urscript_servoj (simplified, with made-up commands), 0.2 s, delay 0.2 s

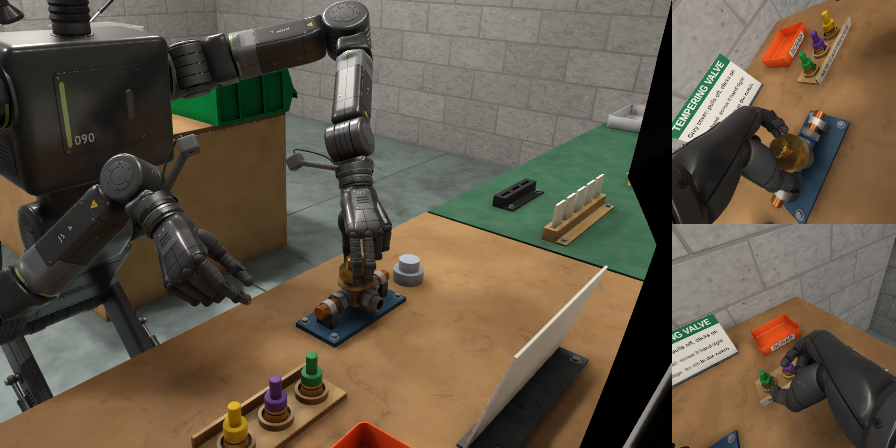R joints 29 13 -39 124 -11 -91 102, 499 -48 161, 54 54 -64, 71 -71 0, 19, tips 15 23 124, 15 70 125, 6 44 75, -10 40 66, -22 39 59. L joints 116 50 -137 109 71 -26 37, 488 203 91, 0 1 -100, -83 56 0, 62, tips 15 -8 125, 24 -85 125, 6 -85 125, -10 -40 66, -22 -39 60. Torso joints 287. Base. Camera 1042 -486 563, -60 69 -40, 75 66 2
right: servoj([0.5074, 0.2187, -0.6837, 2.1651, -0.1935, -1.5849, 1.7840])
right: rq_move(206)
right: set_thumb([0.015, 0.023, 0.124])
right: set_index([0.015, 0.070, 0.125])
right: set_middle([0.006, 0.044, 0.075])
right: set_ring([-0.010, 0.040, 0.066])
right: set_little([-0.022, 0.039, 0.059])
left: servoj([2.0280, 0.8671, -2.3852, 1.9101, 1.2360, -0.4484, 0.6522])
left: rq_move(90)
left: set_thumb([0.015, -0.008, 0.125])
left: set_index([0.024, -0.085, 0.125])
left: set_middle([0.006, -0.085, 0.125])
left: set_ring([-0.010, -0.040, 0.066])
left: set_little([-0.022, -0.039, 0.060])
set_torso([0.287])
set_base([0.000, 0.000, 0.0000])

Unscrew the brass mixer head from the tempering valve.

right: servoj([0.5145, 0.2152, -0.6824, 2.1691, -0.1919, -1.5946, 1.7804])
right: rq_move(205)
right: set_middle([0.006, 0.043, 0.074])
right: set_ring([-0.010, 0.040, 0.067])
right: set_little([-0.021, 0.039, 0.059])
left: servoj([1.8579, 0.9370, -2.1431, 1.7606, 1.8819, -0.5572, -0.3738])
set_torso([0.284])
set_base([0.000, 0.000, 0.0002])
